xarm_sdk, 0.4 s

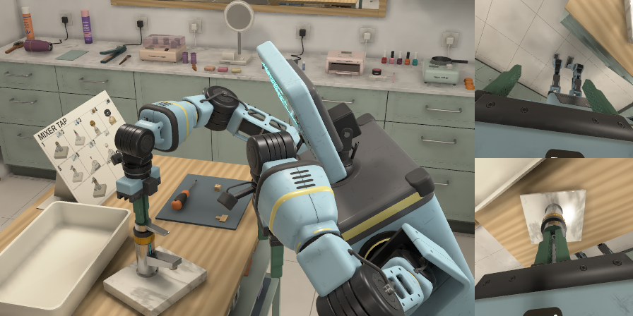R 571 -154 1061, 1 0 -100, -64 -77 0, 8. L 325 208 1182, 0 0 -100, 0 -100 0, 110. Base. Camera 516 1082 1825, -13 -89 -45, -99 16 -1
right.set_servo_cartesian([570.8, -154.4, 1061.4, -179.8, -0.3, -39.5])
right.set_gripper_position(59)
left.set_servo_cartesian([324.7, 208.0, 1181.5, 179.9, 0.1, 0.0])
left.set_gripper_position(850)
base.move(0.0, 0.0, 0.0)

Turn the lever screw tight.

right.set_servo_cartesian([570.5, -153.7, 1062.4, -179.7, 0.2, -89.8])
right.set_gripper_position(2)
left.set_servo_cartesian([324.4, 207.9, 1181.9, 179.9, 0.0, 0.0])
base.move(0.1, 0.2, 0.0)
